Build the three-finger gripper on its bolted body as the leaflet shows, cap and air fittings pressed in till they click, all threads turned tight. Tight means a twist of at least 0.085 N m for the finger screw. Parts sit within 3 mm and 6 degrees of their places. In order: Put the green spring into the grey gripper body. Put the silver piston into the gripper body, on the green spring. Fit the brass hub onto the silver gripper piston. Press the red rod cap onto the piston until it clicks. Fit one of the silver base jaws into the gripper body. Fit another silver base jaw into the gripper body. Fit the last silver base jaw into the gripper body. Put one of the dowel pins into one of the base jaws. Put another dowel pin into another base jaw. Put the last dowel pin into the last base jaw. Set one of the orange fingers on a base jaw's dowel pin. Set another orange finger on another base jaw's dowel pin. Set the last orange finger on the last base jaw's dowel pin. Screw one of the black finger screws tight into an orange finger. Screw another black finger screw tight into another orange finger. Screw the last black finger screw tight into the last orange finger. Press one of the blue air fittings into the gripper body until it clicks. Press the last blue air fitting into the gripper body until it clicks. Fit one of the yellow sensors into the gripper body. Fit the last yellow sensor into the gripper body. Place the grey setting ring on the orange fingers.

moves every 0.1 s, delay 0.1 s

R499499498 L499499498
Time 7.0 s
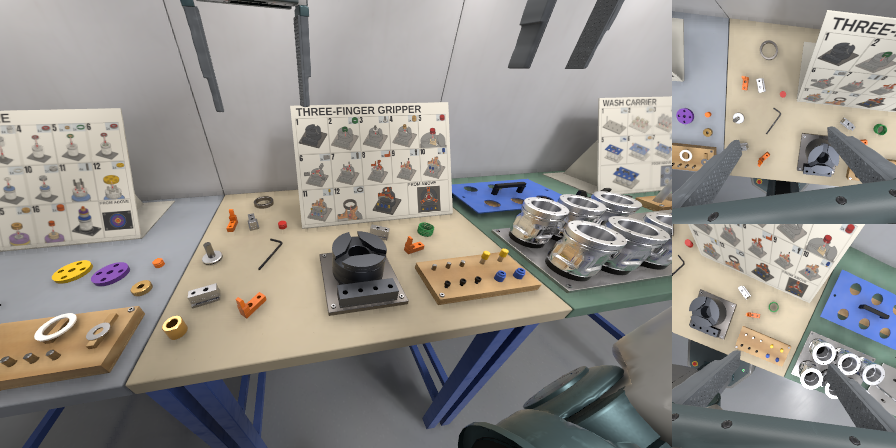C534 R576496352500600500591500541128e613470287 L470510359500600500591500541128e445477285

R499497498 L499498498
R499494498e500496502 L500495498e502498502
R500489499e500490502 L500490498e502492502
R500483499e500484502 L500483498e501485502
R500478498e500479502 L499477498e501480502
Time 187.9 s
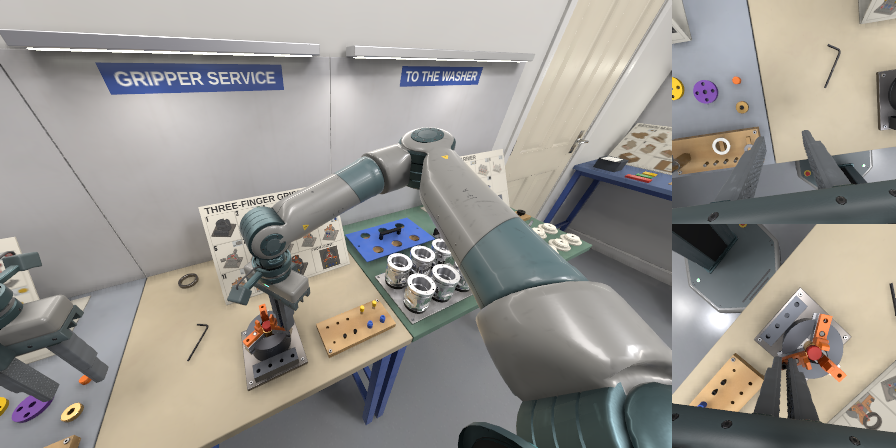C534 R471620329500600500415500552009e545533365 L391606293500600500591500541054e339540227

R501499499500476500510
R501499499500452500507
R501499499500434500500e502506502
R502499500500429500500
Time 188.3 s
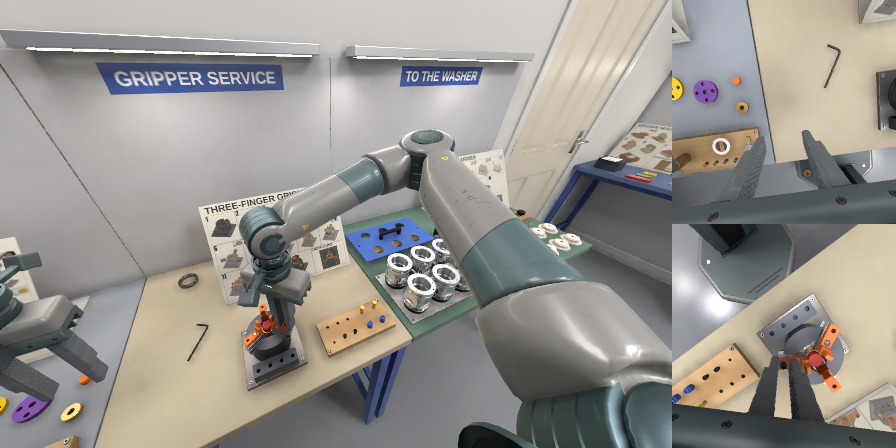C534 R471620329500600500403500523016e545534365 L391606293500600500591500541054e339540227

R502499500500428500500
R502499499500427500500e501506501
R501499499500428500500
R501499499500428500500
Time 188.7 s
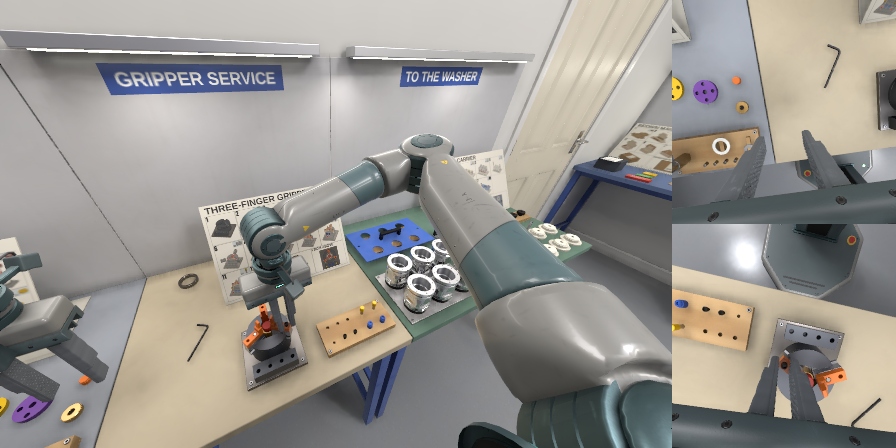C534 R471620329500600500418500443016e545536365 L391606293500600500591500541054e339541227

R501500500500428500500e501505501
R502500500500427500500
R501499500500427500500
R501499499500428500500
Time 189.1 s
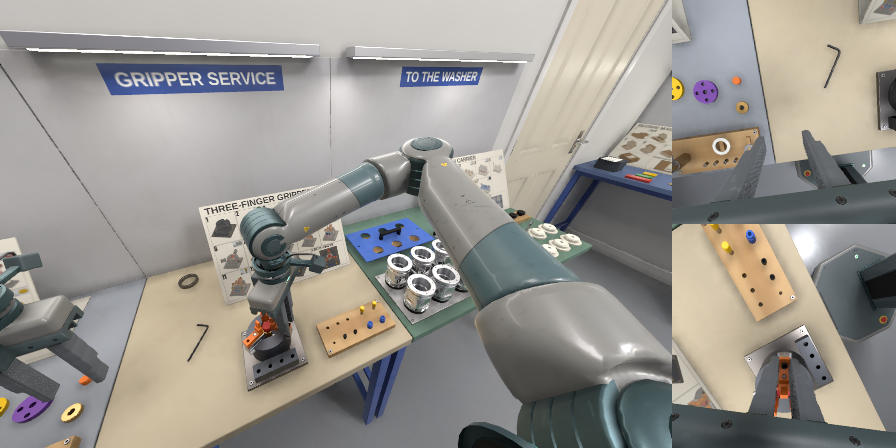C534 R471621329500600501489501401016e546537365 L391607293500600500591500541054e339541227

R501499499500428500500e502505501
R501499499500428500500
R502499499500428499500
R501499499500428499500e500504501
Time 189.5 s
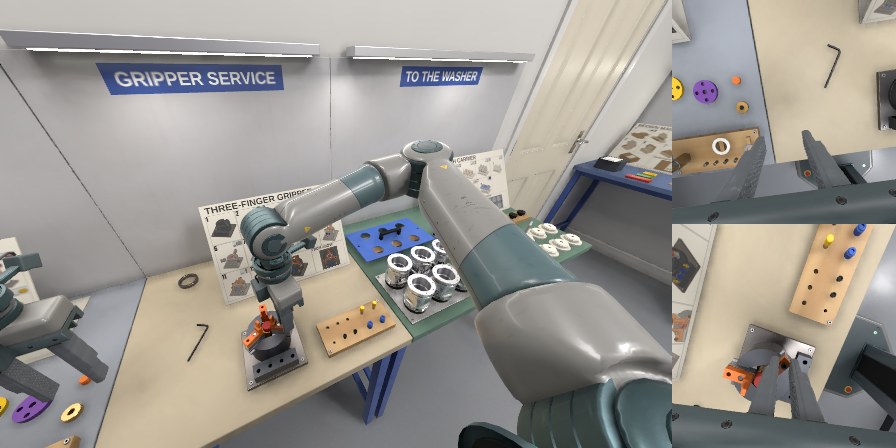C534 R471620329500600500567501426016e546539366 L391606293500600500591500541054e339541227

R501500500500427499500
R501499500500427500500
R501499500500427500500e502504501
R502499499500428500500
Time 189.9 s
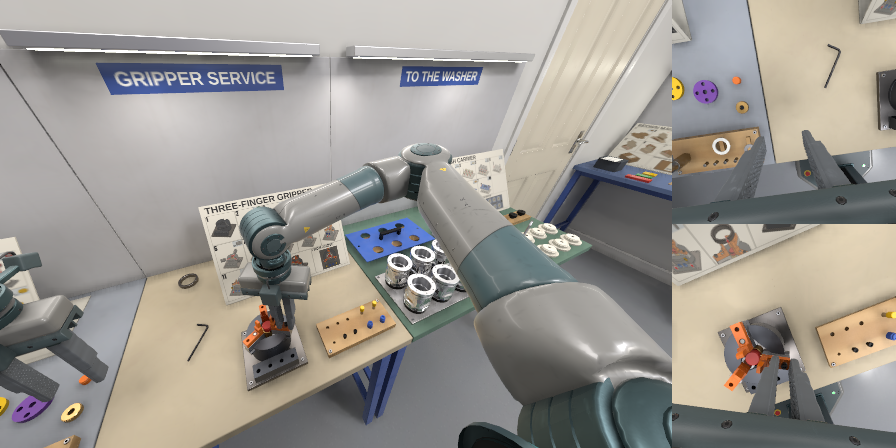C534 R471620329500600500600500501016e546540366 L391606293500600500591500541054e339541227

R501499499500428500500
R501499499500428500500e499505500
R501499500500430500500
R502500500500449499500
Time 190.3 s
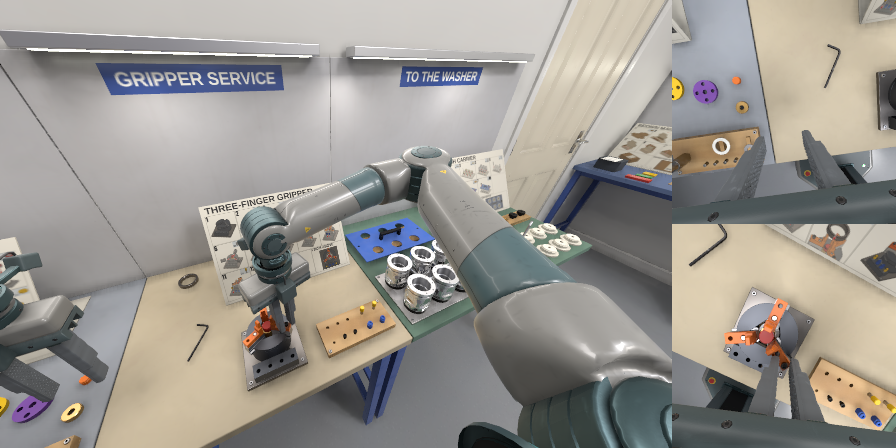C534 R471620328500600500566500575016e546542366 L391606293500600500591500541054e339541227

R502500499500472500500
R501499499
hold
hold
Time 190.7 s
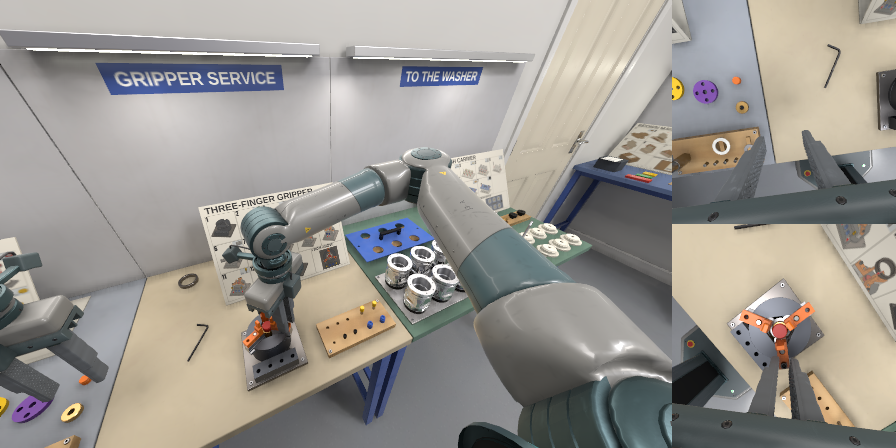C534 R471620328500600500536500593016e547543366 L391606293500600500591500541054e339541227

hold
R501500500500523500484
R501500500500546500500e498496499
R501500500500564500500
R501500500500569500500
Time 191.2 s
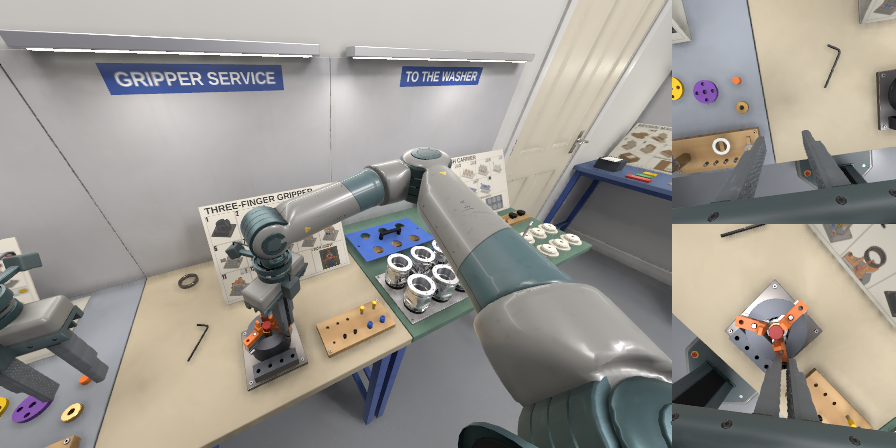C534 R471620329500600500554500584009e546542366 L391606293500600500591500541054e339541227

R502500500500570500500
R502500500500571500500e498497499
R502500499500571500500
R501500499500571500500
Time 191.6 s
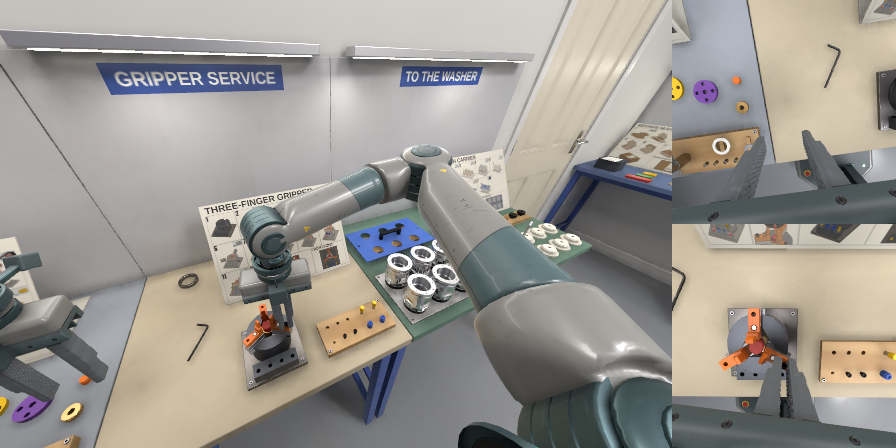C534 R471620329500600500598500518008e546541366 L391606293500600500591500541054e339540227

R501500499500570500500e498495499
R501500499500570500500
R501500499500570500500
R502500500500571500500
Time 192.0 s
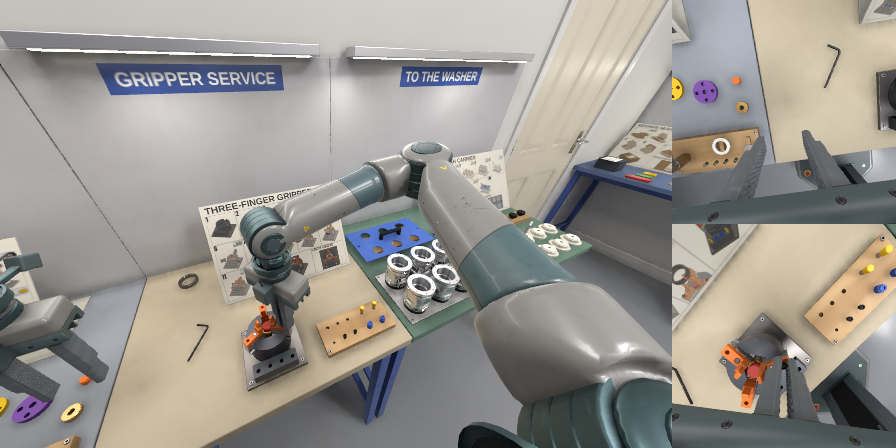C534 R471620329500600500580500440008e546539366 L391606293500600500591500541054e339541227

R502500500500571500500
R502500500501571501500e499497499
R501500500501570500500
R501500500501570500500e498494499
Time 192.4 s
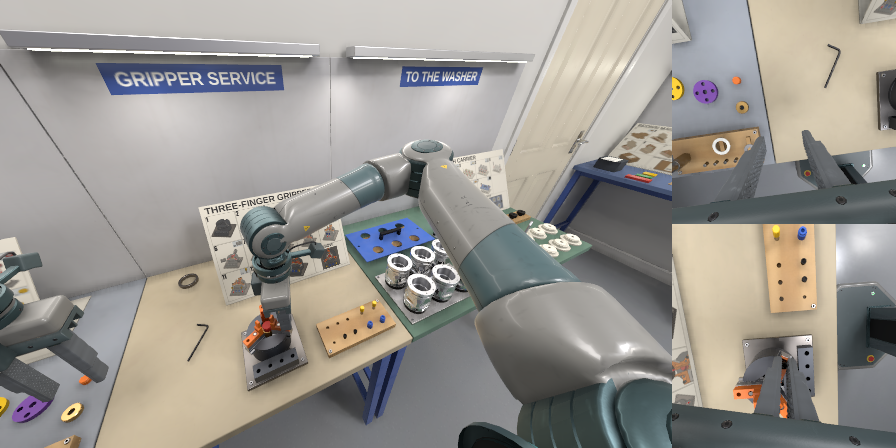C534 R471620329500600500510500400008e546539366 L391606293500600500591500541054e339541227

R501500500500570500500
R501500500500571501500
R501500500500571501500e500495499
R501500500501571500500
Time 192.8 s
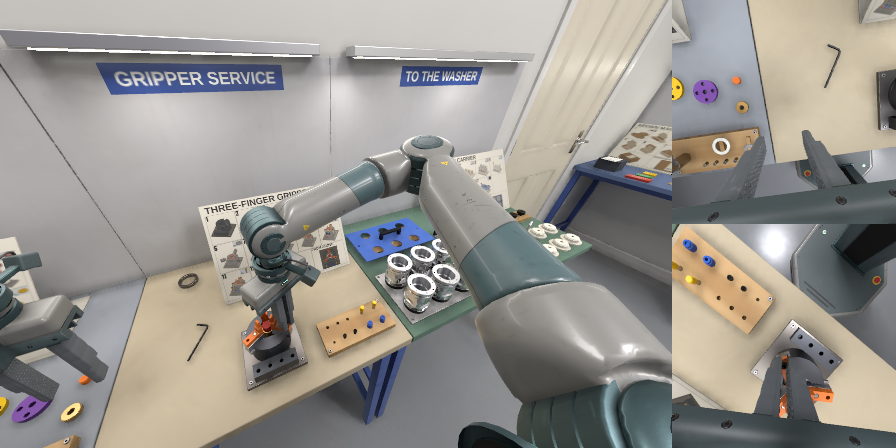C534 R471620329500600500434500425008e546537365 L391606293500600500591500541054e339540227

R501500500501570500500
R501500500501570500500
R501500500500570500500e499495499
R501500500500567500500
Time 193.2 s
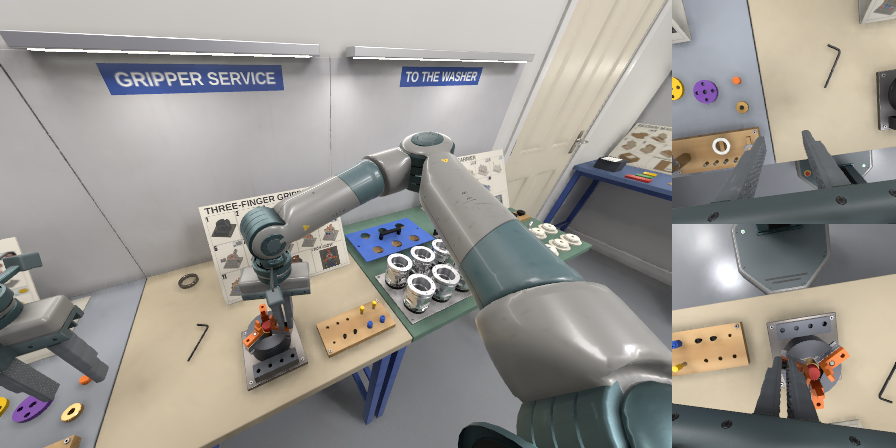C534 R471620329500600500400500498008e545535365 L391606293500600500591500541054e339541227

R501500500500548500500
hold
hold
hold
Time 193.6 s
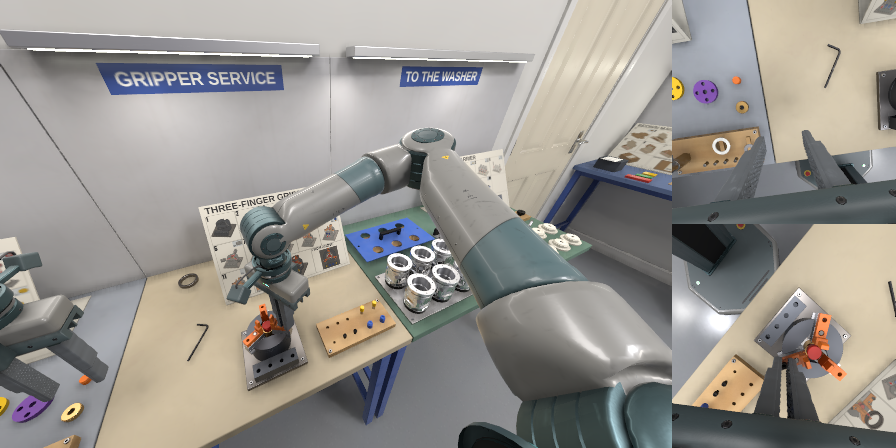C534 R471620329500600500417500556008e545533365 L391606293500600500591500541054e339541227

hold
R501500500501477500510
R501499500501453500508
R501499499500434500500e500505501
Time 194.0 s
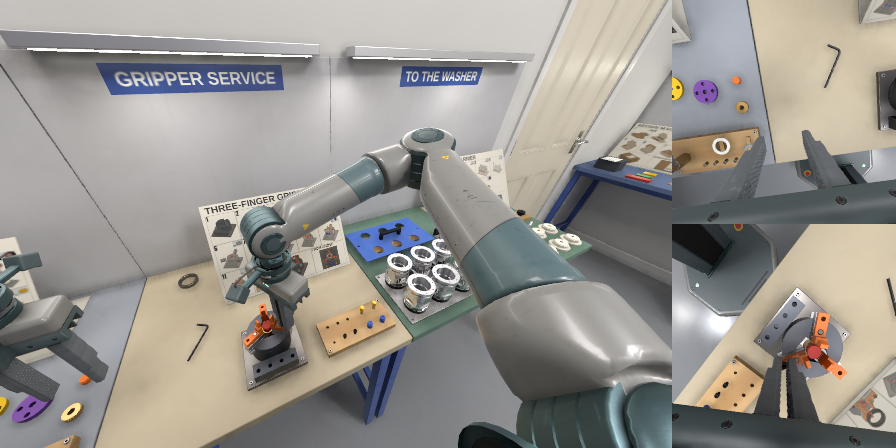C534 R471620329500600500415500553017e545533365 L391606293500600500591500541054e339540227

R502499499500429500500
R502499499500428500500
R502499499500428500500
R501499500500428500500e501505501
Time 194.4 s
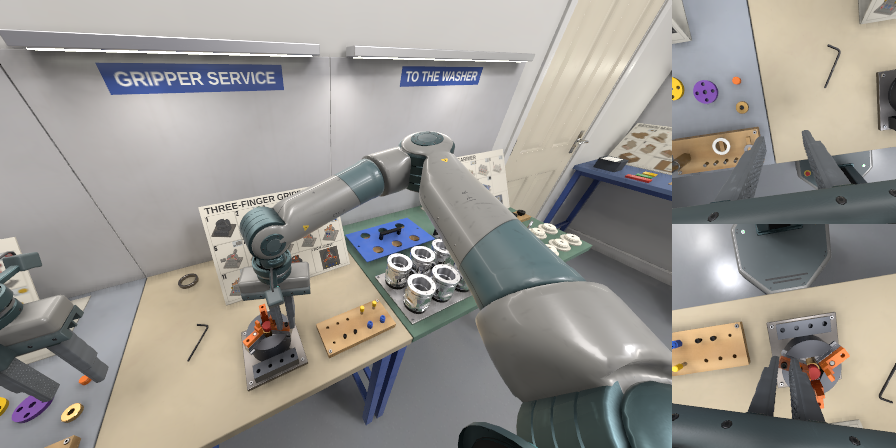C534 R471620329500600500403500477016e545535365 L391606293500600500591500541054e339540227

R501499500500428500500
R501500500500428500500
R501499499500427500500e501506501
R501500499500427500500
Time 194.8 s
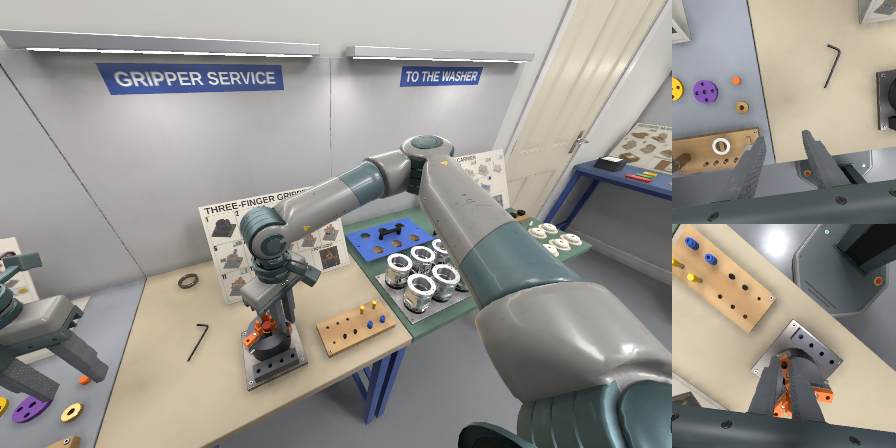C534 R471620329500600500452500412016e546537365 L391606293500600500591500541054e339541227

R501499499500427500500
R501499499500428500500e501505501
R502499499500428500500
R502499500500428500500
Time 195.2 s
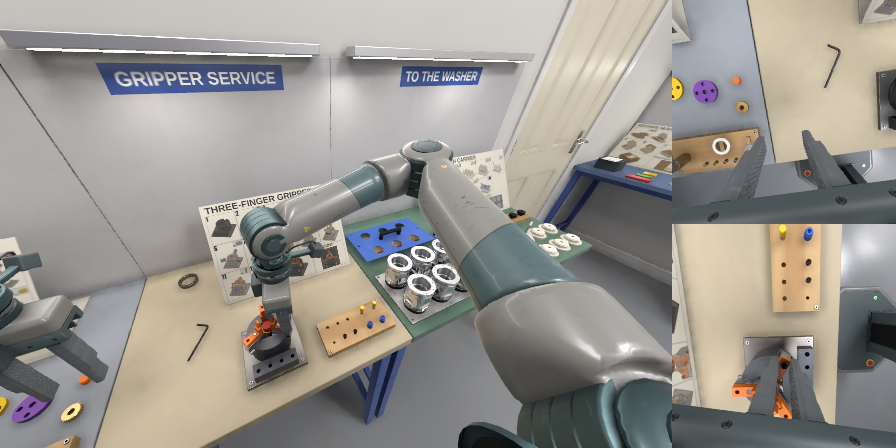C534 R471620328500600500535500406016e546539366 L391606293500600500591500541054e339541227

R502500500500428499500e501505501
R501499500500428499500
R501499499500428499500
R500499499500427500500e499502500
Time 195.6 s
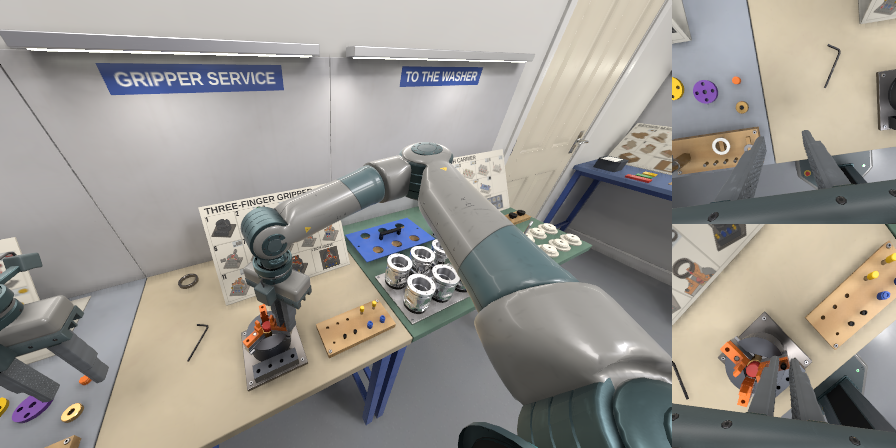C534 R471620329500600500593500464016e546540366 L391606293500600500591500541054e339541227

R501499499500427500500
R501499500500427500500
R501499500500428500500
R501499500500431500500e499505500
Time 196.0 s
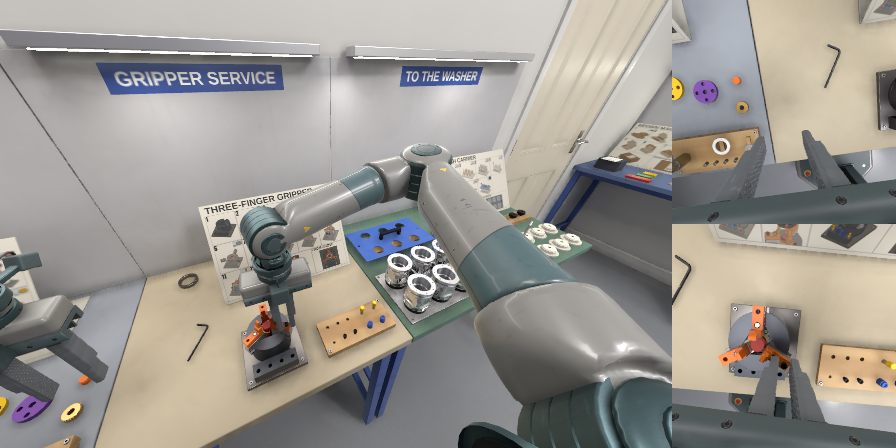C534 R471620329500600500589500546016e546541366 L391606293500600500591500541054e339540227

R502500500500449500500
hold
R502499499500490500500
R501499499
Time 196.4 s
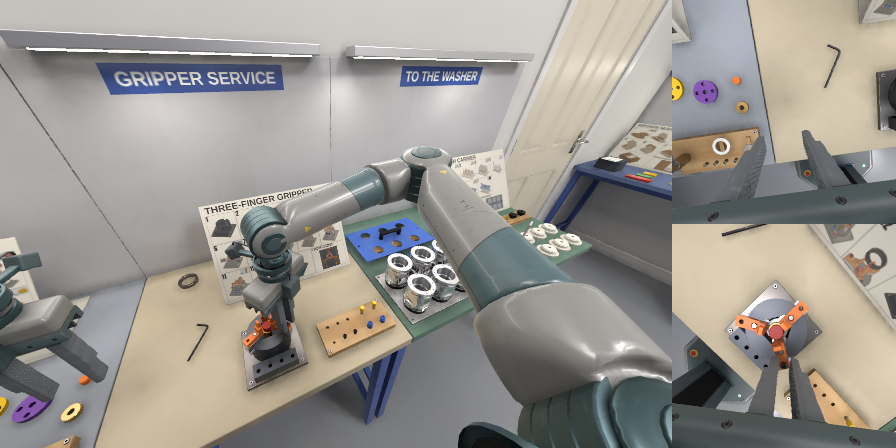C534 R471620329500600500543500590016e547542366 L391606293500600500591500541054e339540227

hold
hold
R501499499500523500484
R501499499500546500500
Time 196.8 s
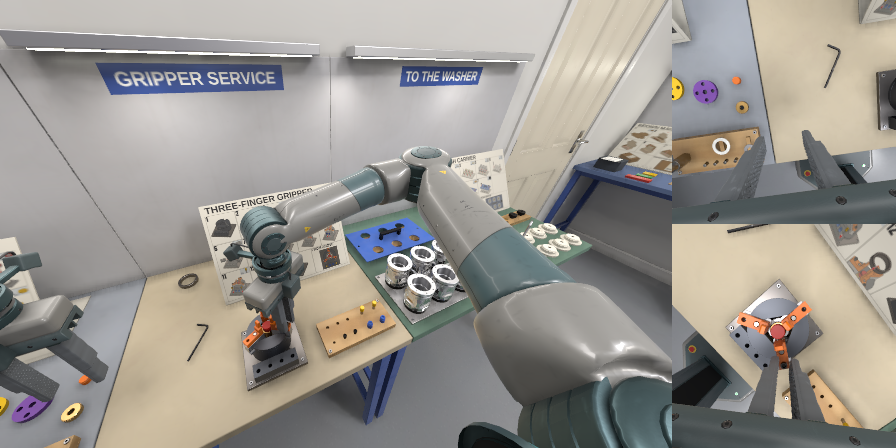C534 R471620329500600500541500591016e546542366 L391606293500600500591500541054e339540227

R501499499500565500500e500497500
R501500500500570500500
R501500500500571501500
R501500500500571501500e500495499
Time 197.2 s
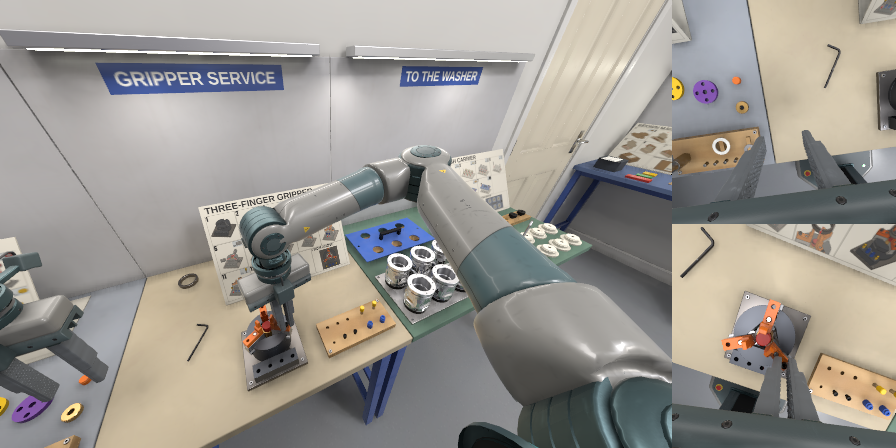C534 R471620328500600500586500551009e546541366 L391606293500600500591500541054e339541227

R501500500501571501500
R501500500500570500500
R501500500500570500500
R501499500500570501500
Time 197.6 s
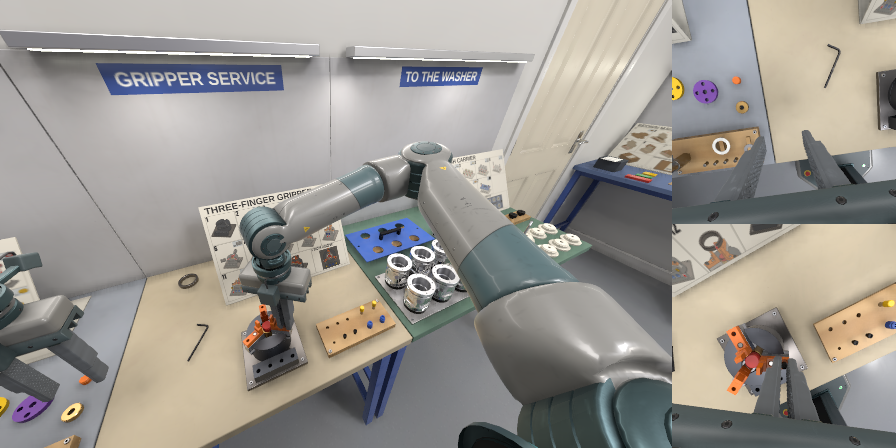C534 R471620329500600500596500471009e546540366 L391606293500600500591500541054e339541227

R501499500501571501500e499496499
R501499500501571501500
R501500500501571500500
R501500500500571500500e501496500
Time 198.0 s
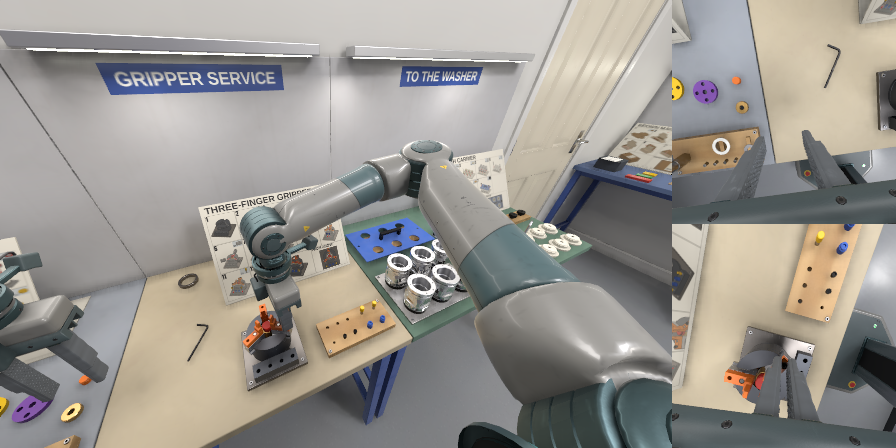C534 R471620328500600500543500410009e546539366 L391606293500600500591500541054e339541227

R502500500500571500500
R502500500501571501500
R502500500501570500500
R502499500501570500500e499493499
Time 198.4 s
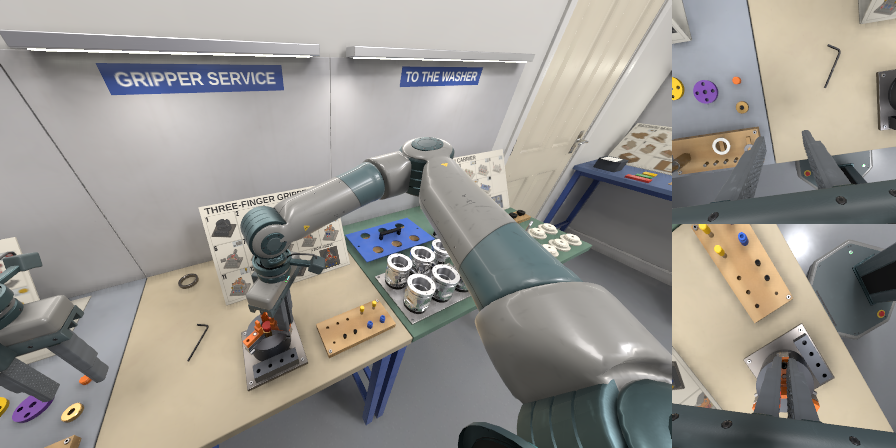C534 R471620329500600499463499407009e546537365 L391606293500600500591500541054e339541227

R502499500500570500500
R501499500501571500500
R501500500501571500500
R501500500500571500500e496494498
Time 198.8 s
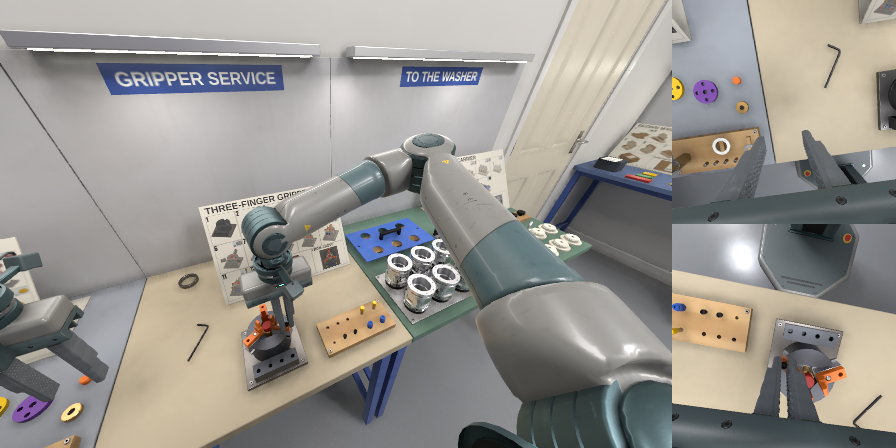C534 R471620329500600500407500464009e546536365 L391606293500600500591500541054e339541227

R501500500500568500500
R501500500500550500500
hold
R501499500500510500500
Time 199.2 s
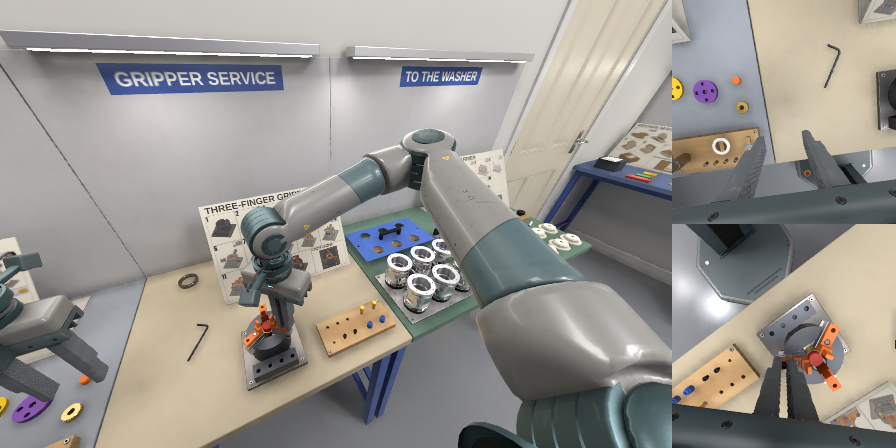C534 R471620329500600500408500540009e545533365 L391606293500600500591500541054e339541227

hold
hold
hold
R502500500501476500510
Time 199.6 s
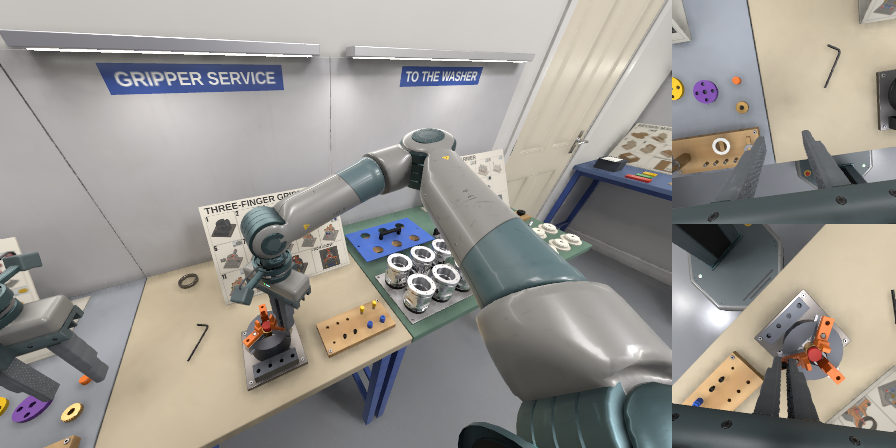C534 R471620329500600500412500548009e545533365 L391606293500600500591500541054e339541227

R502500499501453500507
R502500499500434500500
R501499499500429500500e500505501
R501499500500428500500
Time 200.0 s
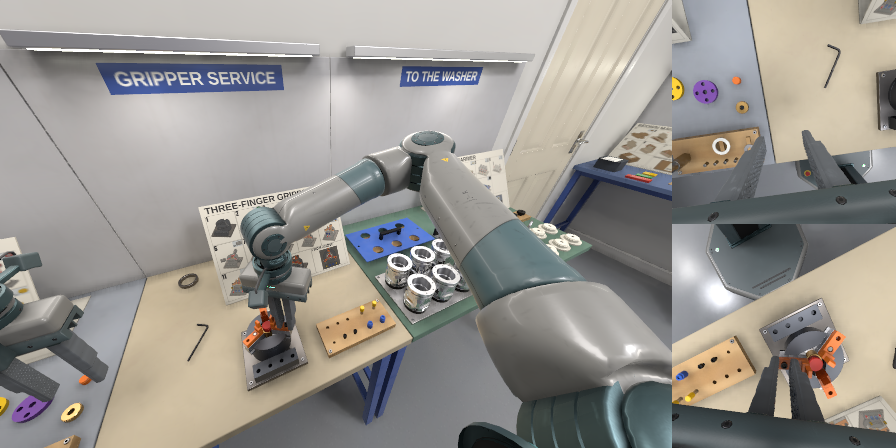C534 R471620328500600500400500508016e546535365 L391606293500600500591500541054e339540227

R501499500500428500500
R501499499500428500500
R501499499500428500500e501505501
R501499499500428500500
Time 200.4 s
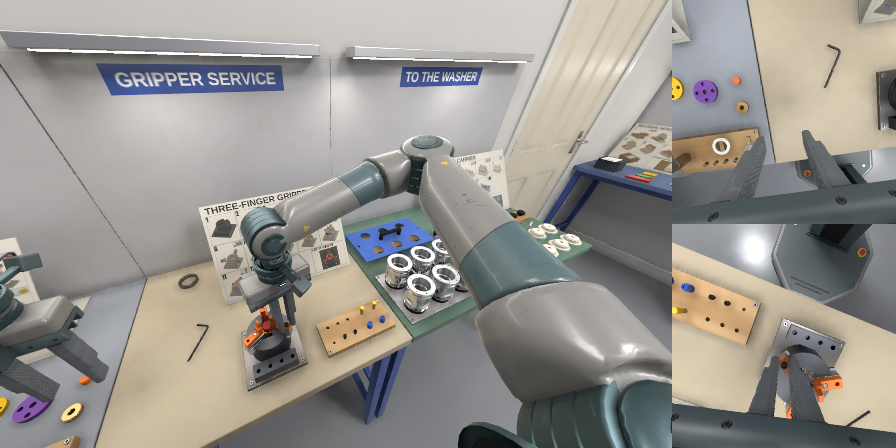C534 R471621329500600500428500431016e546537365 L391607293500600500591500541054e339541227

R501499500500428500500
R501499499500428500500e501505501
R501500500500428500500
R502500499500428500500
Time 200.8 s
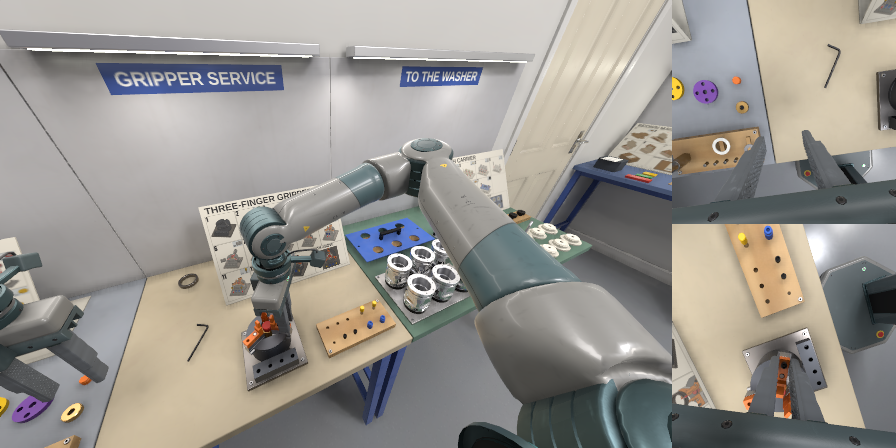C534 R471620329500600500503500400016e546538366 L391606293500600500591500541054e339541227

R502500499500428500500e502504501
R502499499500428500500
R501499500500428500500
R501499500500428500500
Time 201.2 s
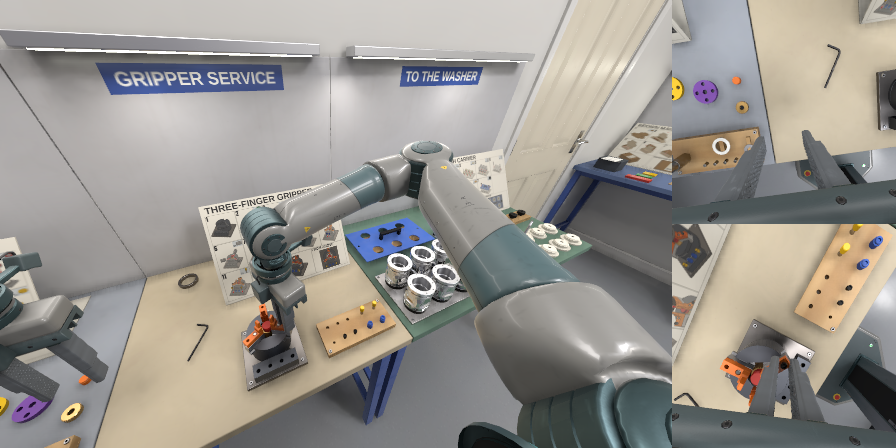C534 R471620328500600500577500436016e546539366 L391606293500600500591500541054e339541227

R501500500500428500500e499504500
R501499499500428500500
R501499499500428500500
R501499499500431500500
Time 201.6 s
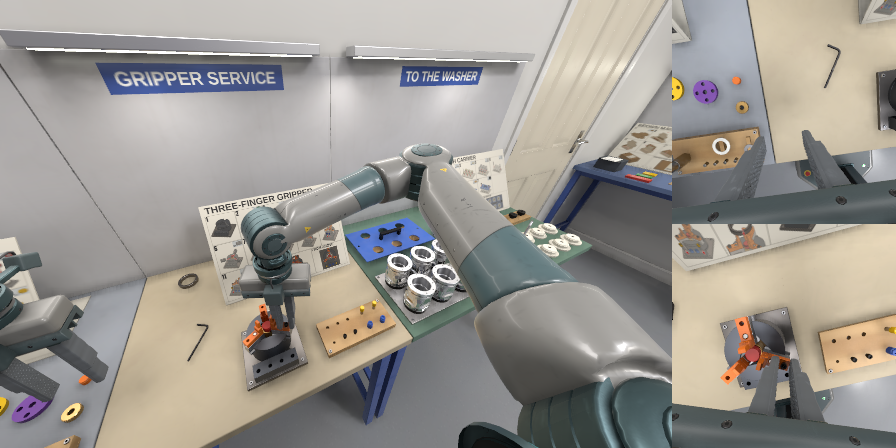C534 R471620329500600500599500515016e546541366 L391606293500600500591500541054e339540227

R501499500500451500500
R501500500501474500500
hold
R501499499
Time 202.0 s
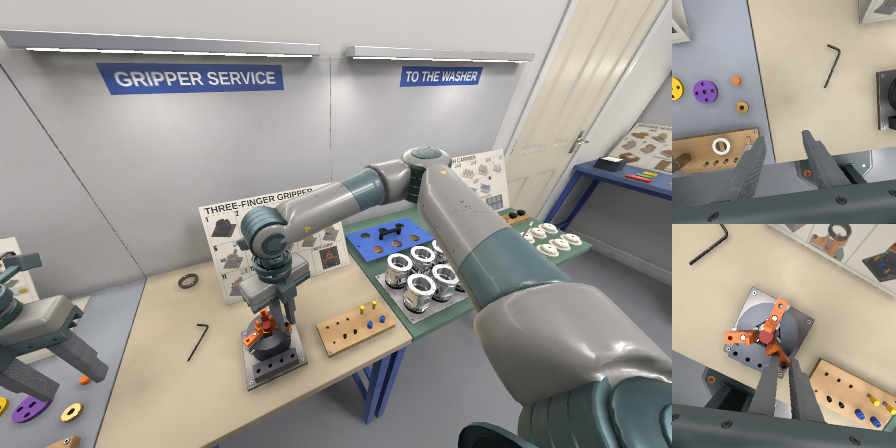C534 R471620329500600500571500570016e546542366 L391606293500600500591500541054e339540227

R502499499500500500500
hold
hold
R501499499500522500484e500496500
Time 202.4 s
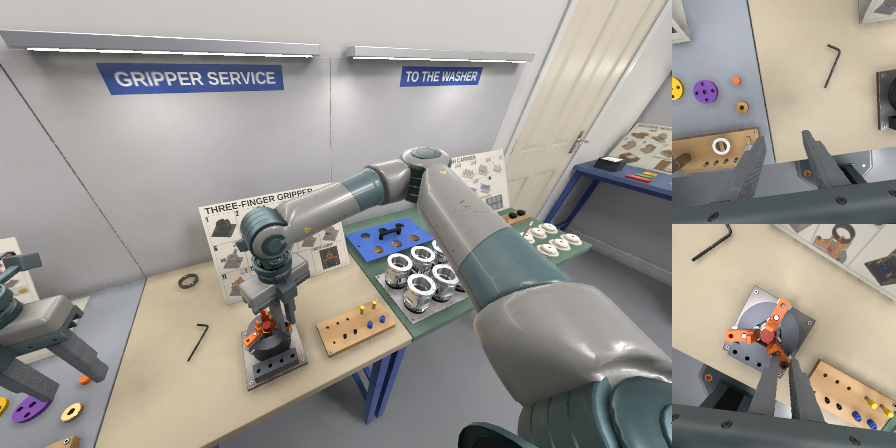C534 R471620329500600500570500571016e546542366 L391606293500600500591500541054e339541227

R501499499500544500500
R501499500500562500500
R501499500500567500500
R501499500500569501500e500495499
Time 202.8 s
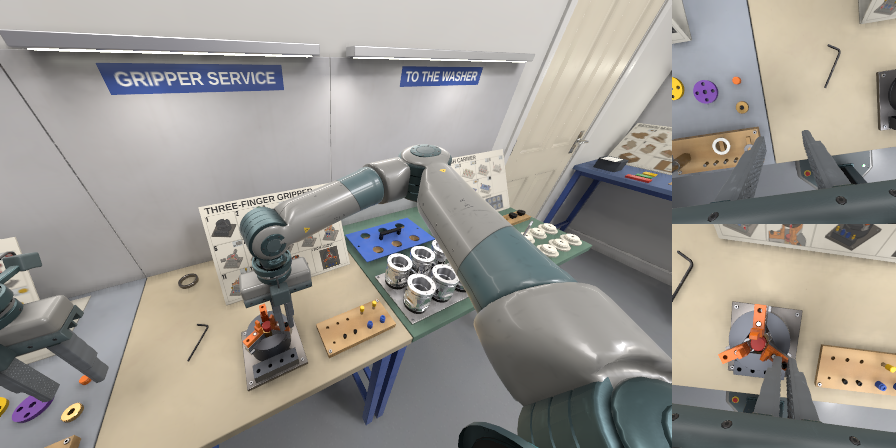C534 R471620328500600500595500530009e546541366 L391606293500600500591500541054e339541227

R501499500500569501500
R501499500500569501500
R501499500500568500500
R501499500500568500500
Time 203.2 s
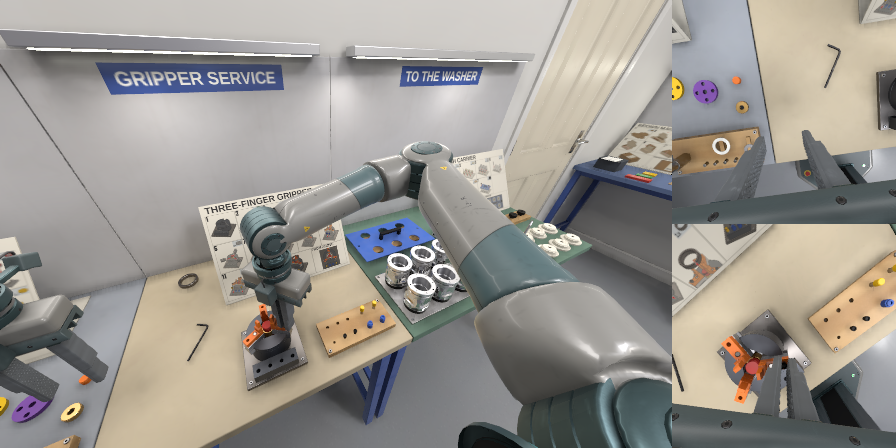C534 R471620329500600500588500452009e546540366 L391606293500600500591500541054e339540227

R501499500501569500500e500495500
R501499500501569500500
R502499500501567500500
R502499500501557500500
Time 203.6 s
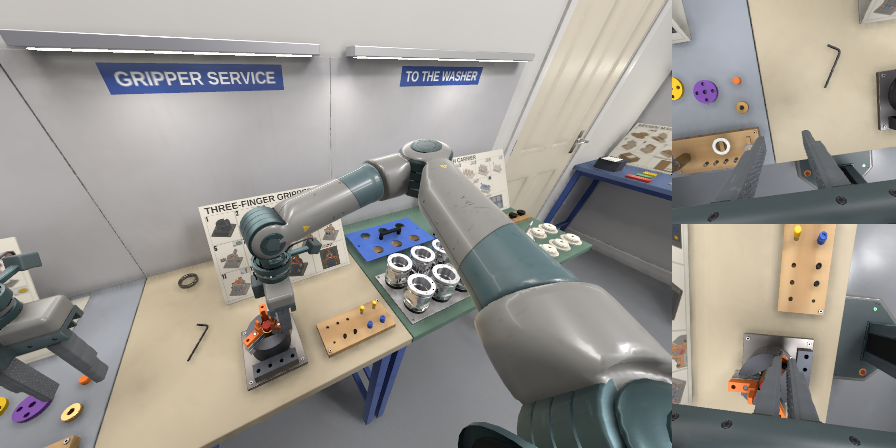C534 R471620329500600500527500404009e546539366 L391606293500600500591500541054e339540227

R502499500501547501500e500495499
R502499500501538500500
R501499500501535500500
R501499500500534500500
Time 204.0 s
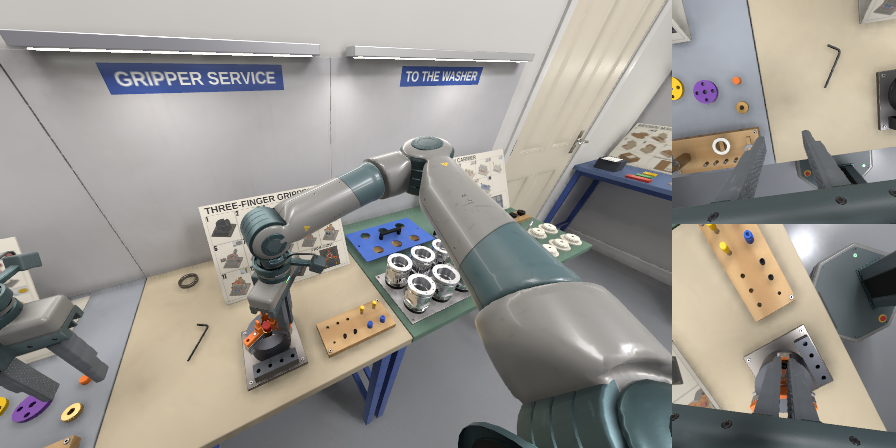C534 R471620329500600500472500404009e546537365 L391606293500600500591500541054e339540227

R501499500500533500500
R501499500500523501500
hold
R502499500500504500500
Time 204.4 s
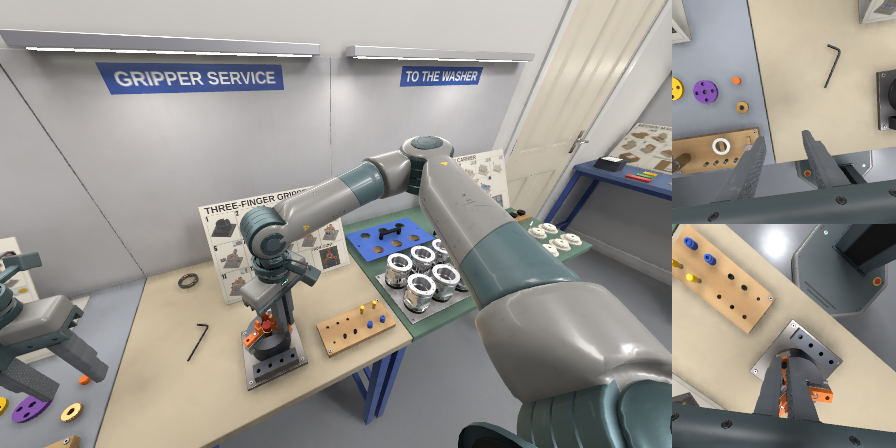C534 R471620329500600500442500419009e546537365 L391606293500600500591500541054e339540227

hold
hold
hold
hold
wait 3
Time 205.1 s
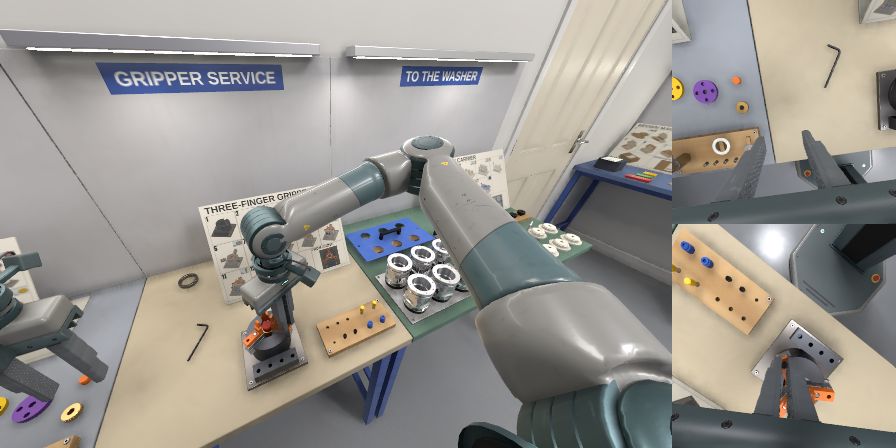C534 R471620329500600500440500420008e546537365 L391606293500600500591500541054e339540227

R502499500501511500500
R502499500501522500500
R502499500501531500500
R501499500500534500500e500497500
R501499500500534500500
